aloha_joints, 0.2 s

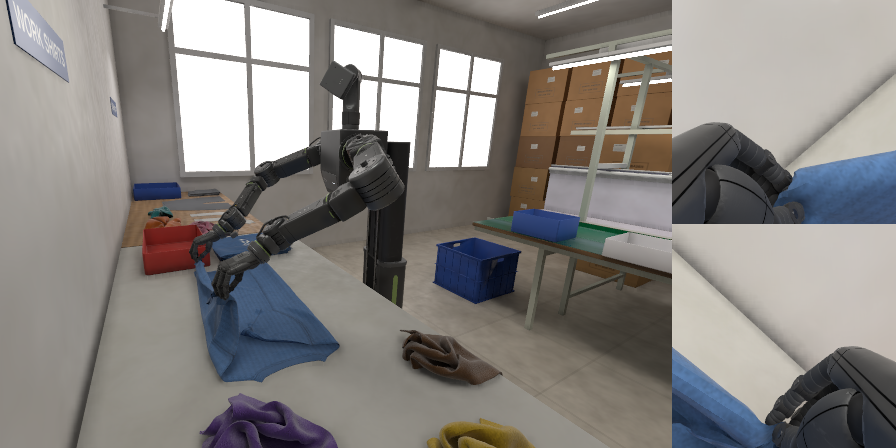R joints 67 34 -107 85 3 -39 95, 602 -113 71, 27 6 -96, 94 22 27, 0, tips 10 41 101, 17 48 105, 1 49 106, -10 42 102, -23 43 92. L joints 64 76 -101 117 1 -53 101, 491 359 144, 28 7 -96, -92 -24 -29, 0, tips 14 -37 102, 18 -50 105, 4 -47 105, -11 -43 102, -24 -45 92. Torso joints 824. Base. Camera 446 1151 514, -28 -93 -24, -96 28 3
[1.117, 1.331, -1.765, 2.046, 0.011, -0.918, 1.762, 0.00, 0.014, -0.037, 0.102, 0.018, -0.050, 0.105, 0.004, -0.047, 0.105, -0.011, -0.043, 0.102, -0.024, -0.045, 0.092, 1.174, 0.586, -1.876, 1.482, 0.061, -0.675, 1.650, 0.00, 0.010, 0.041, 0.101, 0.017, 0.048, 0.105, 0.001, 0.049, 0.106, -0.010, 0.042, 0.102, -0.023, 0.043, 0.092, 0.824, 0.000, 0.000, 0.000]

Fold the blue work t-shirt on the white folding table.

[1.075, 1.351, -1.777, 2.090, -0.087, -0.944, 1.818, 0.00, 0.015, -0.048, 0.097, 0.017, -0.040, 0.102, 0.004, -0.044, 0.103, -0.011, -0.044, 0.102, -0.024, -0.045, 0.092, 1.142, 0.609, -1.856, 1.514, -0.015, -0.697, 1.682, 0.00, 0.018, 0.068, 0.082, 0.017, 0.027, 0.094, 0.004, 0.035, 0.099, -0.010, 0.042, 0.102, -0.023, 0.043, 0.092, 0.824, 0.000, 0.000, 0.000]
